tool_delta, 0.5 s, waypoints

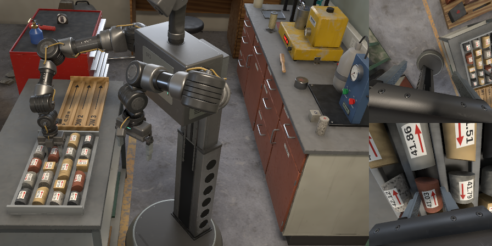R -539 1270 1379, 0 100 0, 100 0 4, 47. L -120 886 1000, 0 100 0, -83 0 55, 110. Base. Camera 2128, 3 61 79, 100 -5 0

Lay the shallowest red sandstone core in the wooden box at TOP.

R520499422499499500482 L500500500 B500500500
